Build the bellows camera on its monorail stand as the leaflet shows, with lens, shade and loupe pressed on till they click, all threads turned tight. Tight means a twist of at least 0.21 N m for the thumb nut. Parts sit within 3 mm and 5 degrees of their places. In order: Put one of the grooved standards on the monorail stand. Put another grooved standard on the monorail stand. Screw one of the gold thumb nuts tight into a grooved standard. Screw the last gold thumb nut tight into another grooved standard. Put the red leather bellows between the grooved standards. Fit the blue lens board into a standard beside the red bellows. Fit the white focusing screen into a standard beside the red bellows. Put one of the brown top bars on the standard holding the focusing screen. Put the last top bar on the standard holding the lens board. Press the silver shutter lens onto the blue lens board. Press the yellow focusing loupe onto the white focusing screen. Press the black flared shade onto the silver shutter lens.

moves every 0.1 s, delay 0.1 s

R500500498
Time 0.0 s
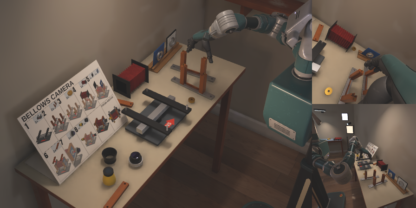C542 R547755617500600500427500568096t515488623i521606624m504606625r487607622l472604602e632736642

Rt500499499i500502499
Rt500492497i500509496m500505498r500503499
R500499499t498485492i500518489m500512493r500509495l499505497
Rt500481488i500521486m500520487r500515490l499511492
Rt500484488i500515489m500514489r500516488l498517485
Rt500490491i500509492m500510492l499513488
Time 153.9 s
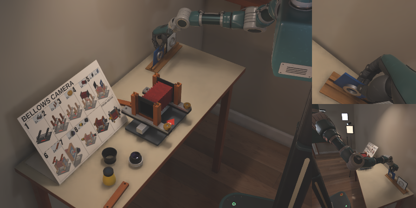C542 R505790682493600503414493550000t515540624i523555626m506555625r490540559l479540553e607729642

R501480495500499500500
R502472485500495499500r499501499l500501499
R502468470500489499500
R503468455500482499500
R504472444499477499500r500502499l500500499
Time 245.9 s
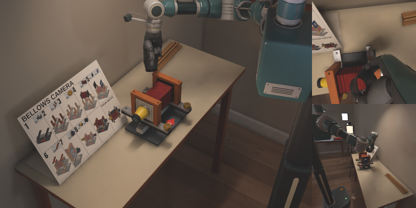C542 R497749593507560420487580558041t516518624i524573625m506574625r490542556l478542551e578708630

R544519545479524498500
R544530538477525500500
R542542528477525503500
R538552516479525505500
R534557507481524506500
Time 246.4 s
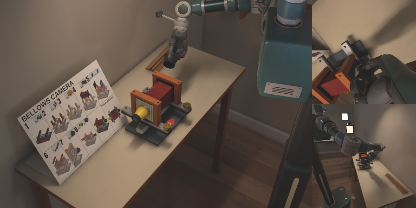C542 R517762613470525408505597525041t516518624i524573625m506574625r490542556l478542551e608703636

R530556502482522506500e528521486
R521544496486517505500e518524485
R506526488492510503500
R496510485497504501500t502531492m500482494r500501500
hold
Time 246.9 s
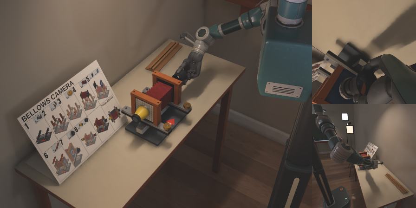C542 R526782613444501417500600501041t516518624i524573625m506574625r490542556l478542551e621711631

hold
R501499499
hold
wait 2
R501499498
R501499497
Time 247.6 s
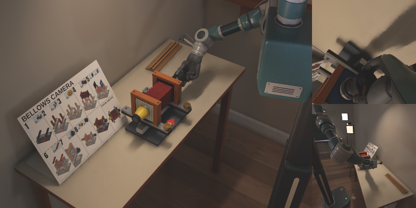C542 R524782611443500418501600500041t515517624i524573625m507574625r490543556l478542551e621712630

hold
hold
R500499499
hold
R500499499500501500500
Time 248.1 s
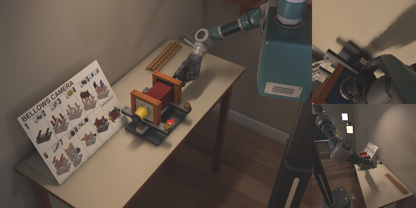C542 R524782611443500418501600500041t515517624i524573625m507574625r490543556l478542551e621712630

R500501499499502501500
R499503499498504502500
R498504497498504501500
R497502495
R496499494
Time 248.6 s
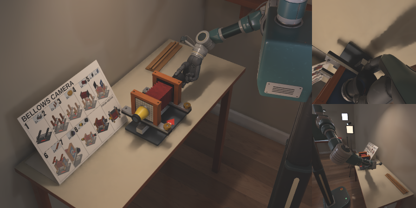C542 R523783610439498421499600498041t515517624i524573625m507574625r490543556l478542551e621714629

R497499494
R497499494
R497499494
R497499493
R497499493
